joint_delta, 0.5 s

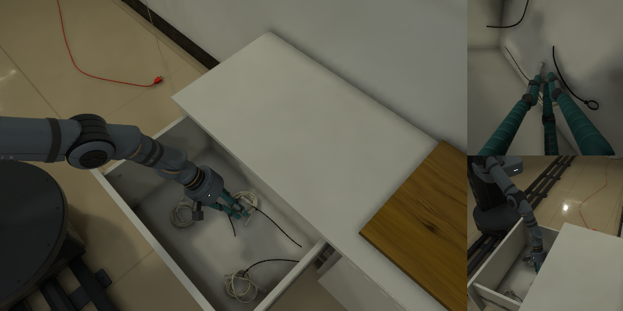R joints 36 -46 121 32 -105 29 -10, 704 -129 23, 53 -33 -78, -84 -33 -43, 18. Torso joints 379. Camera 595 -490 1000, 13 49 -86, 96 -29 -2

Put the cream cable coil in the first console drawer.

R519477488513500502503517
